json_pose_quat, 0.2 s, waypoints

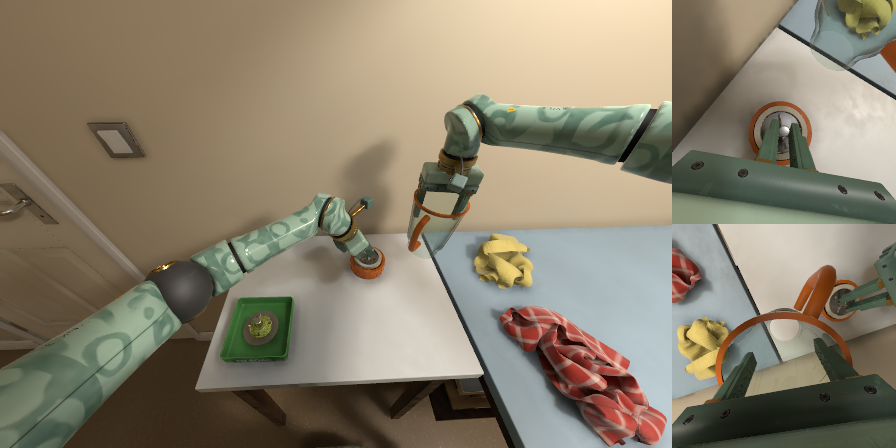R 549 -266 204, 0 0 -100, 15 99 0, 80. L 552 -114 73, 19 -54 -82, -94 -34 0, 15. Base. Camera 140 -4 550, 74 -3 -67, -5 -100 0
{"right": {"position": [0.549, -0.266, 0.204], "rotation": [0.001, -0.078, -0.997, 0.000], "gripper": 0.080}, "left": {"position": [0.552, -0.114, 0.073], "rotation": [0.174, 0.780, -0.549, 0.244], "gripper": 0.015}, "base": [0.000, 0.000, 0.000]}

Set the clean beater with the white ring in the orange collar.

{"right": {"position": [0.549, -0.266, 0.205], "gripper": 0.110}, "left": {"position": [0.551, -0.114, 0.056], "gripper": 0.000}}
